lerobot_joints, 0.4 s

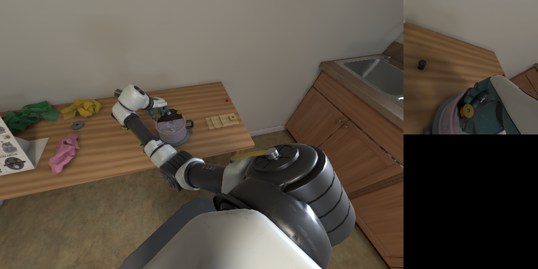R joints 38 -8 68 -40 -92 65, 583 -262 142, 0 1 -100, 39 -92 -1, 27, tips 14 25 125, 24 67 125, 6 67 125, -10 43 56, -22 42 51. Torso joints 456. Base. Head -43 53. Camera 47 -53 690, 44 -41 -80, -68 -73 0
{"j1.pos": 38.2, "j2.pos": -7.6, "j3.pos": 68.0, "j4.pos": -40.5, "j5.pos": -91.7, "j6.pos": 64.7, "grip.pos": 28, "thumb_x.pos": 14.3, "thumb_y.pos": 25.0, "thumb_z.pos": 124.7, "index_x.pos": 24.2, "index_y.pos": 66.6, "index_z.pos": 125.2, "middle_x.pos": 6.3, "middle_y.pos": 66.6, "middle_z.pos": 125.2, "ring_x.pos": -9.9, "ring_y.pos": 43.0, "ring_z.pos": 56.1, "little_x.pos": -21.8, "little_y.pos": 41.6, "little_z.pos": 50.9, "t1.pos": 456.0, "forward.pos": 0.0, "left.pos": 0.0, "turn_left.pos": 0.0, "pan.pos": -43.1, "tilt.pos": 52.6}

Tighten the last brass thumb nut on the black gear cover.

{"j1.pos": 29.5, "j2.pos": 0.3, "j3.pos": 88.0, "j4.pos": -9.8, "j5.pos": -81.5, "j6.pos": 14.9, "grip.pos": 28, "thumb_x.pos": 14.3, "thumb_y.pos": 26.0, "thumb_z.pos": 124.7, "index_x.pos": 24.2, "index_y.pos": 67.2, "index_z.pos": 125.3, "middle_x.pos": 6.2, "middle_y.pos": 67.4, "middle_z.pos": 125.2, "ring_x.pos": -9.9, "ring_y.pos": 39.4, "ring_z.pos": 61.4, "little_x.pos": -21.0, "little_y.pos": 39.2, "little_z.pos": 57.3, "t1.pos": 456.0, "forward.pos": 0.2, "left.pos": 0.1, "turn_left.pos": 0.0, "pan.pos": -42.9, "tilt.pos": 52.6}
